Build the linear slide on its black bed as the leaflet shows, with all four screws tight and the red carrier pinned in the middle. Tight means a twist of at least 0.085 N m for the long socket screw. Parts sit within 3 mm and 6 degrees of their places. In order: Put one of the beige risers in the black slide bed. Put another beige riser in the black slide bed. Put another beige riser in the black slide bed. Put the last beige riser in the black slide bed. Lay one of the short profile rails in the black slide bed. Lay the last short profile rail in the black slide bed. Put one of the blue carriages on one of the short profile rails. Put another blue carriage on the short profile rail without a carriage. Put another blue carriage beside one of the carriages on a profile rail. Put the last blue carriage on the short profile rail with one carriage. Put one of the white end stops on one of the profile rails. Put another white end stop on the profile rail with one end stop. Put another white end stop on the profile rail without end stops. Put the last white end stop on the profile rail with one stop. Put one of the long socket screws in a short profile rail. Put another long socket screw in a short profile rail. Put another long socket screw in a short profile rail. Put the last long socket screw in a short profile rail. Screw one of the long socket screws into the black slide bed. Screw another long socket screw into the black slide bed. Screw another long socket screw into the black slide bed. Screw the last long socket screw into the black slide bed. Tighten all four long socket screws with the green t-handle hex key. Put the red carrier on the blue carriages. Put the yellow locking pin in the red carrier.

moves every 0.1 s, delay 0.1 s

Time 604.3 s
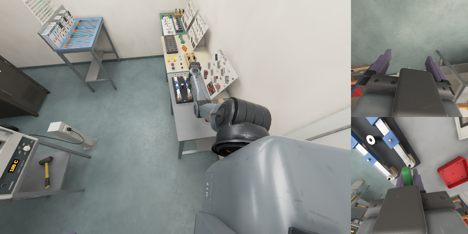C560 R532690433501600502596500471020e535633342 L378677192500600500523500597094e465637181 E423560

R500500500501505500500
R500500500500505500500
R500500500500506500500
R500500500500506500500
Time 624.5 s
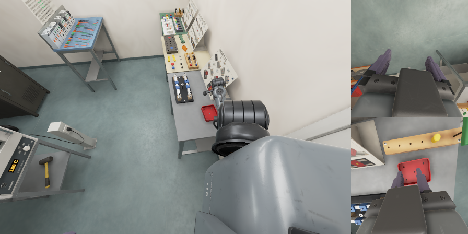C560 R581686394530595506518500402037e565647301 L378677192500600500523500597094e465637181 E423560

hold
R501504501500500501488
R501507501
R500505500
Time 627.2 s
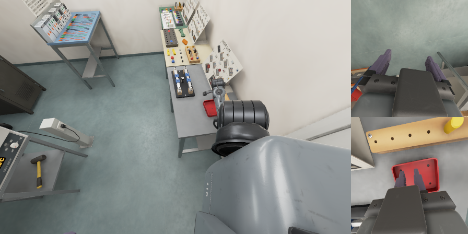C561 R580689393531595506519500402025e567647301 L381677186500600500521500598094e468637177 E423560

R482502523501499495500
R484503521500499495500
R487504517500499497500
R492505510501500498500
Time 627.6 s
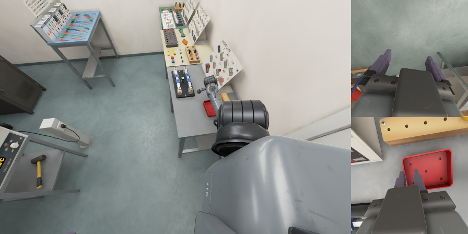C561 R574690401537593507520499402025e569644308 L381677187500600500521500598094e468637177 E423560

R496506504
R499505501
hold
hold
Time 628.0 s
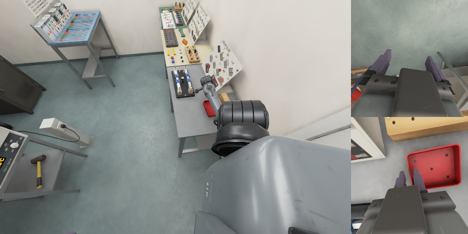C561 R571692404539592508519500402025e569643311 L381677186500600500521500598094e468637177 E423560

hold
hold
R500509500500499501500
R500517501
R500518500
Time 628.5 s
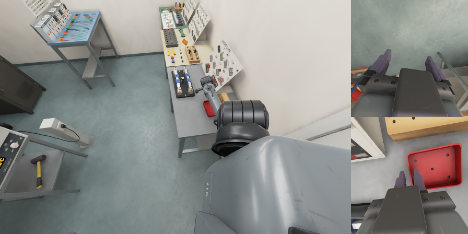C561 R571694404538592508520500402025e569643311 L381677187500600500521500598094e468637176 E423560

R500515500
R500510500
R500505500500500500475
R500502500
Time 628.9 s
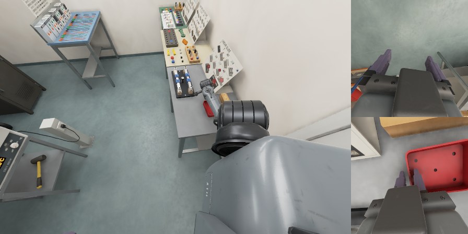C561 R571701404538592508520500402025e567644311 L381677187500600500521500598094e468637176 E423560

R500501500
R500501500
hold
hold
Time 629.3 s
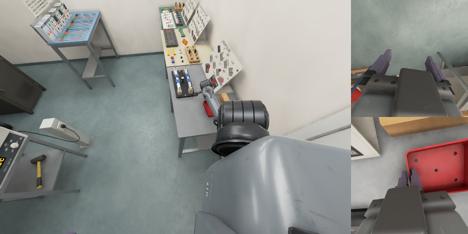C561 R571701404538592508520500402004e567644311 L381677187500600500521500598094e468637176 E423560

hold
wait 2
R500493500
R498485501500499500500
R489477508500493500500
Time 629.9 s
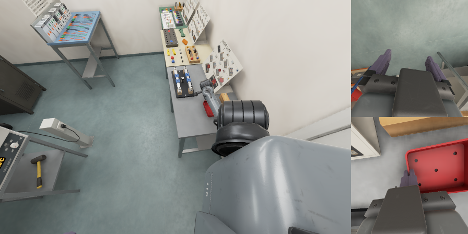C561 R571699404538592508521500402004e568644311 L381677186500600500521500598094e468637176 E423560

R479471517499487500500
R472468522499483500500
R467468525500481500500
R465471526500480500500
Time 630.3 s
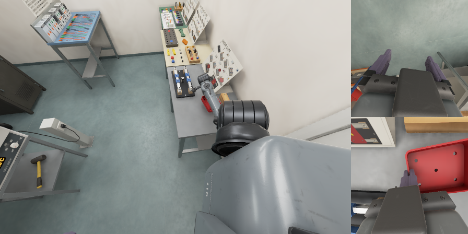C561 R563688410536592514537500407004e566643315 L381677187500600500521500598094e468637177 E423560

R463475528500479500500
R460480530500477500500
R458485531500475500500
R457491530500475500500
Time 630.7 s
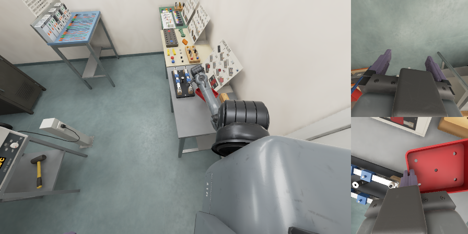C561 R547677422529592525566500424004e559641324 L381677187500600500521500598094e468637177 E423560

R457495531500475500500
R456498531500475500500
R456499531500475500500
R456499531500475500500e480481527
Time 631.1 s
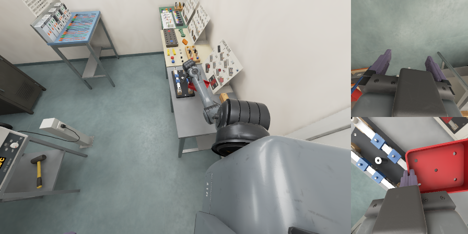C561 R527675436517592534589500455004e548637333 L381677187500600500521500598094e468637177 E423560

R456499530500475500500e481477528
R457499529500476500500
R459500527500478500500
R466501523500480500500
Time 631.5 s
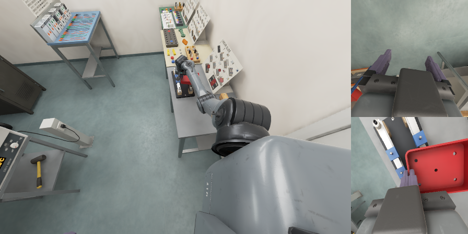C561 R505675451502592538600500496004e537624349 L381677187500600500521500598094e468637176 E423560

R474502518500484500500
R485506510500491500500
R494508504
R499506500
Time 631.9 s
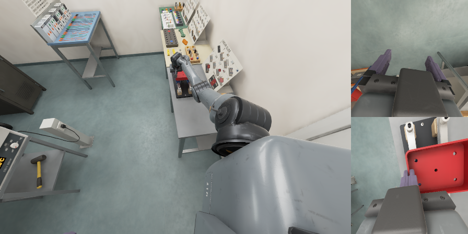C561 R496677457494592538599500516004e532616354 L381678187500600500521500598094e468637176 E423560

hold
hold
R500500500
hold
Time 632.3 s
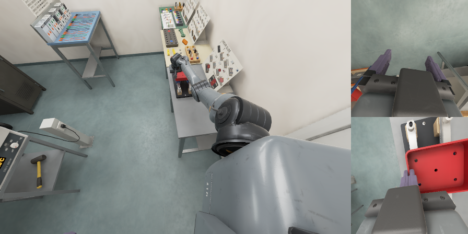C561 R496678457494592538599500516004e532616354 L381678187500600500521500598094e468637177 E423560

hold
hold
R500501501
R500503501501501500500
R501504500
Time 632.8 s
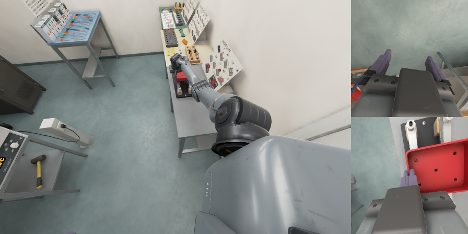C561 R495678458494592538599500515004e531616354 L381678187500600500521500598094e468637177 E423560

R501505499
R500505500
R499505501
R500506500
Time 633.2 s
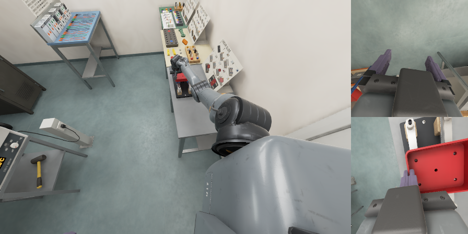C561 R496681458494592539599500515004e531616354 L381678187500600500521500598094e468637177 E423560

R500505500
hold
hold
hold
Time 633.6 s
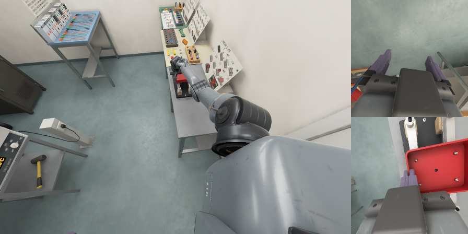C561 R495683457494592539599500515004e531616354 L381678187500600500521500598094e468637176 E423560

R500500500500500500516
hold
hold
hold
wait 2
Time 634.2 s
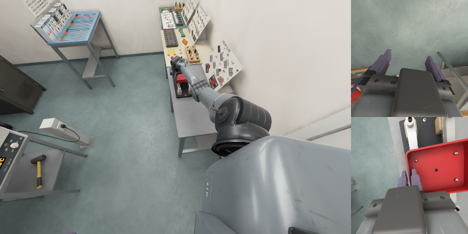C561 R495682458494592539599500515020e531616354 L381678187500600500521500598094e468637176 E423560

hold
hold
R500493500
R500485500
R500481501
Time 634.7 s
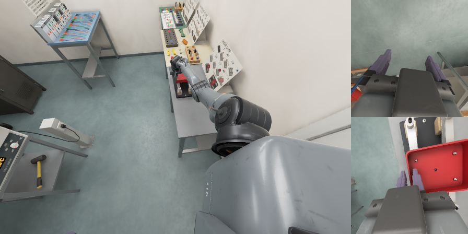C561 R495680457494592539599500515020e531616354 L381678186500600500521500598094e468637176 E423560

R501482500
R500486500
R500491500
R500495500
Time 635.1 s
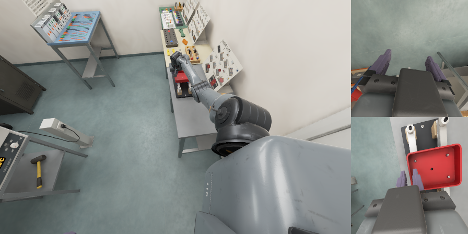C561 R496673458494592539599500515020e532617354 L381678186500600500521500598094e468637176 E423560

R500498500
hold
hold
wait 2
R500498500500499501500
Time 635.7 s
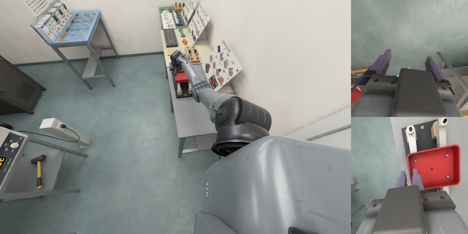C561 R496672458494592539599500515020e532617354 L381678187500600500521500598094e468637176 E423560

R501495500500498501500
R504492500500497502500e499507495
R507490500501497502500e498511492
R511489499501497502500e500512490
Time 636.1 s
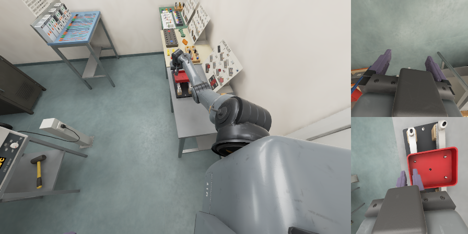C560 R497669457490592539598503519020e532619352 L381677187500600500521500598094e468637176 E423560

R518488498501497503500e500513489
R527489497501497503500e501515487
R537491494501497502500e501516485
R547494489501498502500e501518483
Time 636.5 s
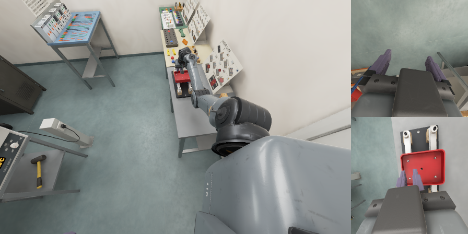C561 R507665456485591540597506523020e532624348 L381677187500600500521500598094e468637176 E423560

R556498484e502519481
R566503477e502519479
R573507469499501500500e503519478
R578511460e504518477
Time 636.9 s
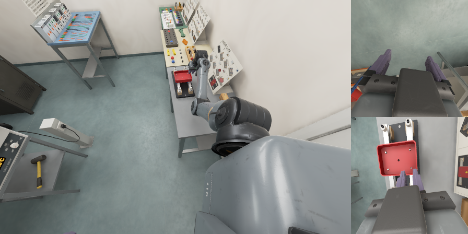C561 R533664448482590540597508524020e533632339 L381678187500600500521500598094e468637176 E423560

R580514451498502498500e504518475
R580515443497502497500e504517474
R576516436496503497500
R570514431496503497500
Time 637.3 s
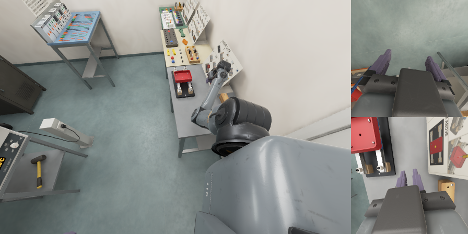C561 R568670425485591538597507522020e534640329 L381678187500600500521500598094e468637176 E423560

R564512428496503497500
R555509430496502497500e505512476
R546506434496502496500
R537504440496502496500
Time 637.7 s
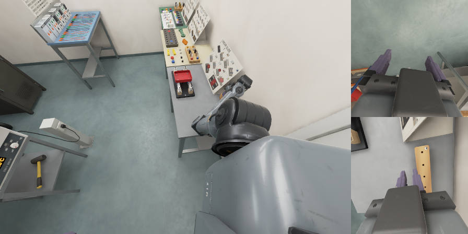C561 R598675390491594533598503517020e535646316 L381678187500600500521500598094e468638177 E423560

R529502449496502497500e504506482
R521500460497501498500e504505485
R514500471498500498500
R508500484
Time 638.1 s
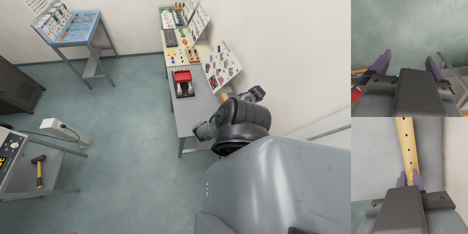C561 R607676373495595530599501516020e536648311 L381678187500600500521500598094e468637176 E423560

R503500494
hold
hold
hold
R499505501500501500521
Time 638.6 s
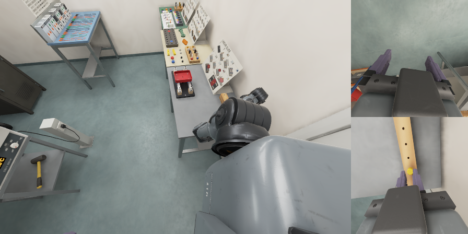C561 R608676370495595529599500516020e536649310 L381678187500600500521500598094e468637176 E423560

R499510501
R499510500
R500507500
hold
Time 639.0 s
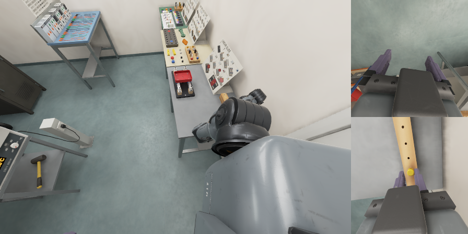C561 R608679370495595529599500515035e535649309 L381678186500600500521500598094e468637176 E423560

hold
R500500500
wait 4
R501509499499500499500
R501518498
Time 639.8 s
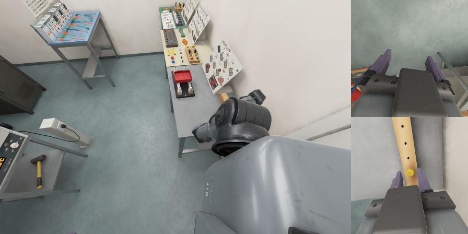C561 R608681370496596529599500515041e535649308 L381678187500600500521500598094e468637176 E423560

R500520498500500500500
R500517499
R500510501
R500505500500500500460
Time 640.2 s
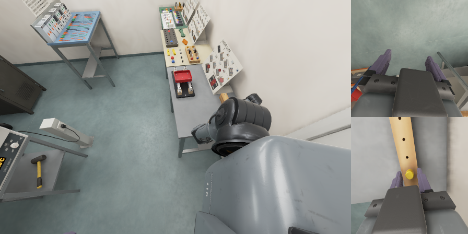C561 R609688370496596529599500515041e534649308 L381678187500600500521500598094e468637176 E423560

R500503500
hold
hold
R500500500
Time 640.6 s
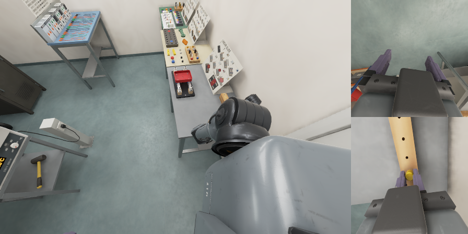C561 R609689370496596529599500515021e534649308 L381678187500600500521500598094e468637176 E423560

hold
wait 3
R500493500
R500486500
R500480500
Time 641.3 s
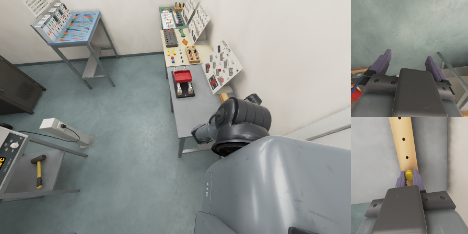C561 R608686370496596529599500515021e534649308 L381678187500600500521500598094e468637176 E423560

R501476502
R504474512
R508474524
R512475535
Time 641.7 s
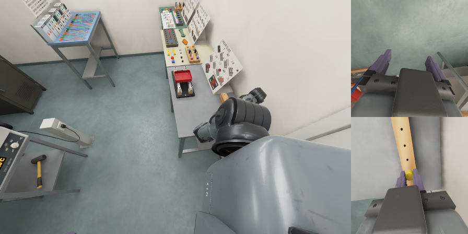C561 R610677373496596529599500515021e537649310 L381678186500600500521500598094e468637177 E423560

R513478542
R509480546
R503482547
R492485547
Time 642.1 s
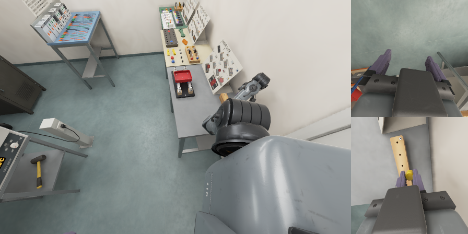C561 R614666395496596528599500515021e552643322 L381678187500600500521500598094e468637176 E423560

R482490546
R472495541
R466498538
R463499536
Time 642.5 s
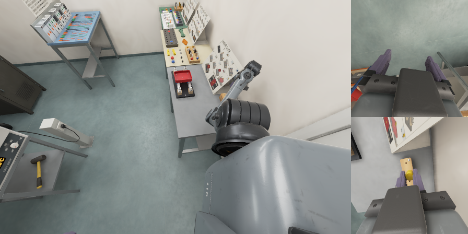C561 R603663413496596528599500515021e553639329 L381678186500600500521500598094e468637176 E423560

R463499536
R463500536
R463500536
R462499535
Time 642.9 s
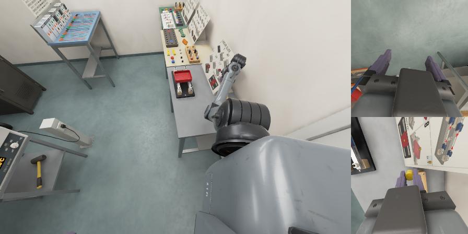C561 R588663427496596528599500515021e552637333 L381678187500600500521500598094e468637176 E423560

R462499536
R463500536
R463500536
R463499536
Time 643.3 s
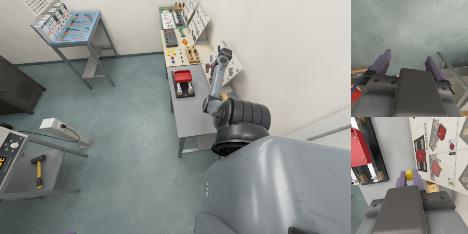C561 R569663445496596528599500515021e547628344 L381678187500600500521500598094e468637176 E423560

R463499536
R462499536
R461500535
R458501530
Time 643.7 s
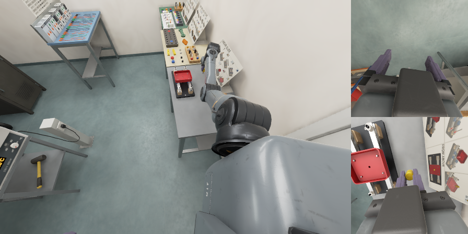C561 R554663459496596528599500515021e544619353 L381678187500600500521500598094e468637176 E423560

R455503522
R452507510
R450509500
R451511491
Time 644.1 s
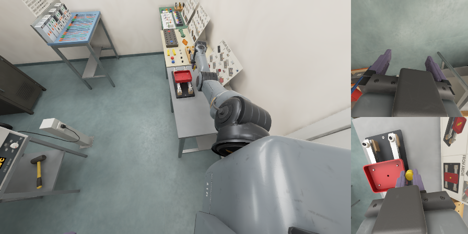C560 R532666466496596529599499515021e535606360 L381678187500600500521500598094e468637176 E423560

R455512487
R463512487
R472510489
R485510494
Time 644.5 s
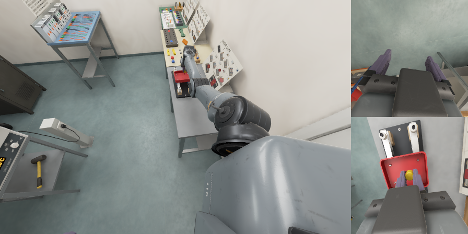C561 R516671461496596529599500515021e528612356 L381678186500600500521500598094e468637176 E423560

R494510498
R499505500
R500501500
hold
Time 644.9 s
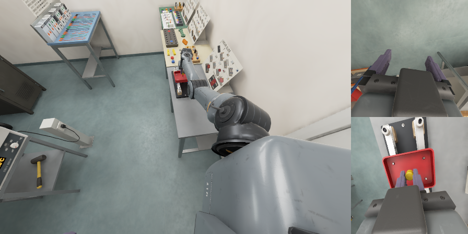C561 R514674460496596529599500515021e526613355 L381678187500600500521500598094e468637176 E423560

hold
R500500500
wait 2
R500501500
R500503500
R500505500
R500506500
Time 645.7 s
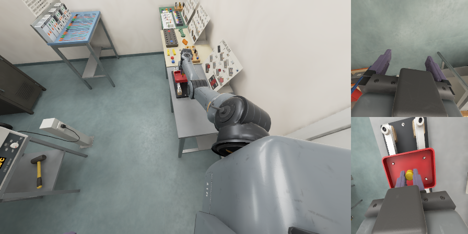C561 R514675460496596529599500515021e526613355 L381678187500600500521500598094e468637176 E423560

R500506500
R500505500
R500505500
R500505500
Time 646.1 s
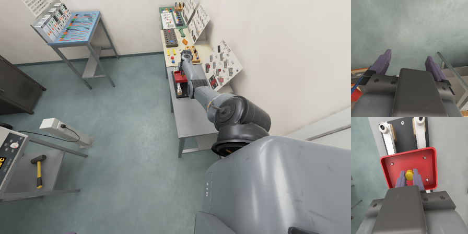C561 R514678460496596529599500515021e526613355 L381678187500600500521500598094e468637176 E423560

R500505500
R500505501
R500506500
R500506500
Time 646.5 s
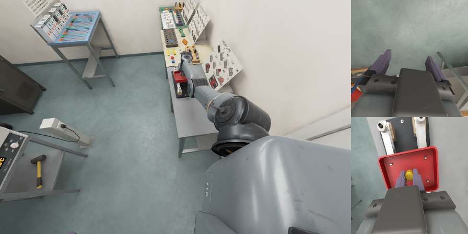C561 R514680460496596529599500515021e526612356 L381678187500600500521500598094e468637176 E423560

R500506500
hold
hold
R500500500
hold
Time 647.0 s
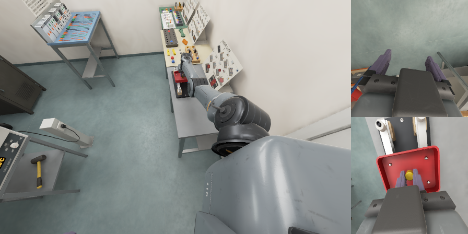C561 R514682460496596529599500515021e527611356 L381678187500600500521500598094e468637176 E423560

R500500500500500500515
hold
hold
hold
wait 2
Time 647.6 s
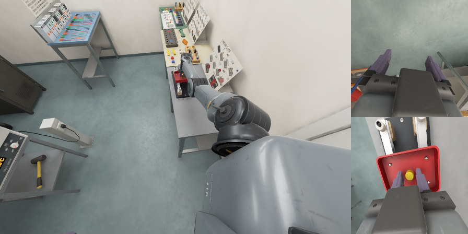C561 R514682460496596529599500515036e527611356 L381678187500600500521500598094e468637176 E423560

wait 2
R500492500
R500482499500500500540
R502473491500500500540
R503468481500500500540
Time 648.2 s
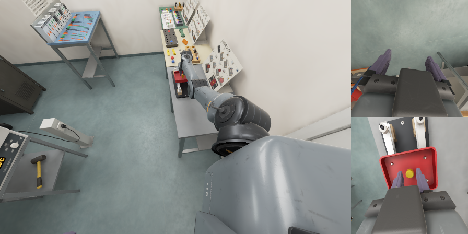C561 R514674459496596529599500515036e527616353 L381678187500600500521500598094e468637176 E423560

R504466473500500500540
R504465471500500500540
R504469474499500500540
R503475479499500500530
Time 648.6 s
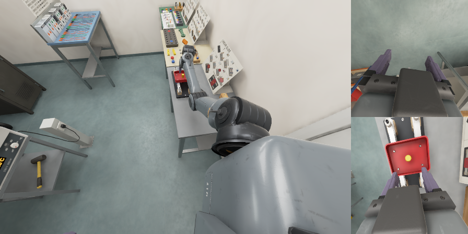C561 R516659447496595530599500515076e530628344 L381678187500600500521500598094e468637176 E423560

R502482485
R501489490
R501495495
hold
